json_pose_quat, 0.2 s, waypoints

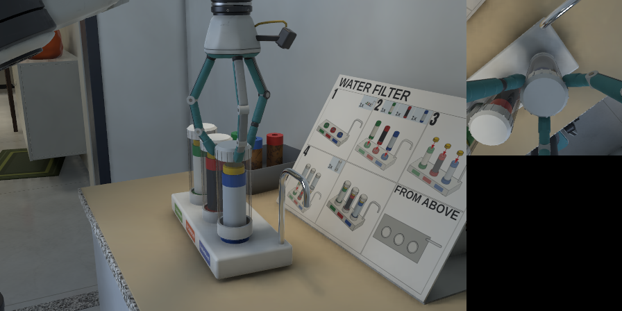R 490 -368 192, 0 0 -100, -92 -39 0, 49, tips 0 -31 199, 26 16 199, -27 16 199. Base. Camera 235 -1075 409, 32 90 -29, 94 -34 -1
{"arm": {"position": [0.490, -0.368, 0.192], "rotation": [0.000, -0.834, 0.551, -0.001], "gripper": 0.049, "thumb": [0.000, -0.031, 0.199], "index": [0.026, 0.016, 0.199], "middle": [-0.027, 0.016, 0.199]}, "base": [0.000, 0.000, 0.000]}

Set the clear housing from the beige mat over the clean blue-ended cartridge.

{"arm": {"position": [0.491, -0.367, 0.190], "rotation": [0.000, -0.822, 0.569, 0.000], "gripper": 0.034, "thumb": [0.000, -0.012, 0.194], "index": [0.001, -0.001, 0.190], "middle": [-0.002, 0.001, 0.191]}}
